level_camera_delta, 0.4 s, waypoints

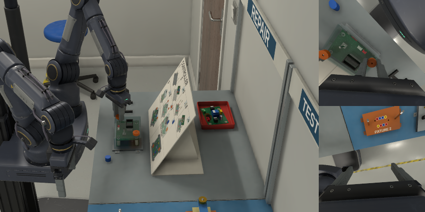R -270 937 1019, 0 100 0, -7 0 -100, 110. L -162 1076 1547, 0 100 0, -65 0 76, 26. Base. Camera 2002, 0 55 83, 100 0 0

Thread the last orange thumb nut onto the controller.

R500500500 L500501500499610499489 B500500500
